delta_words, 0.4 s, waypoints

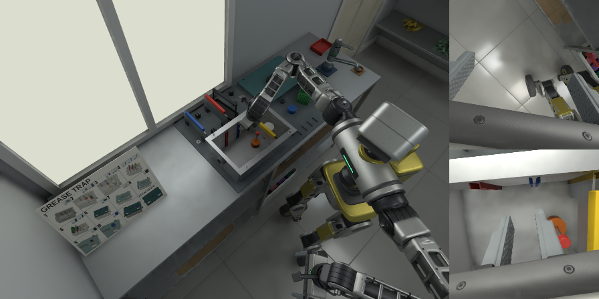R 104 1031 742, -23 95 20, 66 0 75, 26. L 250 956 98, -28 95 13, 21 -7 97, 110. Base. Camera 1219, 1 86 51, 100 -1 0

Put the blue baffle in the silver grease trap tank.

R left 131 up 18 away 34 tipaway 2 cw 5 tipleft 3 open 15 L right 0 B500500500
